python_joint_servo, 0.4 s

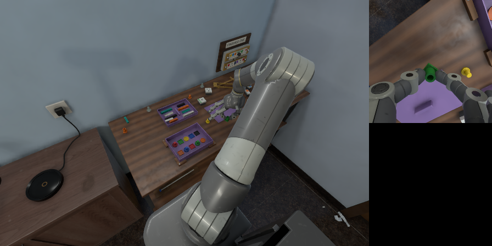R joints 72 46 26 90 -35 57 -109, 425 -479 99, 4 5 -100, 59 80 6, 14, tips 0 -20 176, 30 111 168, 0 17 178, -30 110 167. Torso joints 817. Base. Camera 4 114 842, 54 -36 -76, -55 -83 0
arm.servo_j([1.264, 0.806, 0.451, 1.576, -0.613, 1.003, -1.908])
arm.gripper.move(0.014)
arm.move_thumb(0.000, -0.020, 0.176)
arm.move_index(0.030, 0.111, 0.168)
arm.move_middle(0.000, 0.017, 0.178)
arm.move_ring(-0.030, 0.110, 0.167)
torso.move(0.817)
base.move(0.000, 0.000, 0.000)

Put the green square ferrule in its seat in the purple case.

arm.servo_j([1.177, 0.680, 0.449, 1.815, -0.530, 0.844, -1.613])
arm.gripper.move(0.000)
arm.move_thumb(0.000, -0.017, 0.175)
arm.move_middle(0.000, 0.011, 0.177)
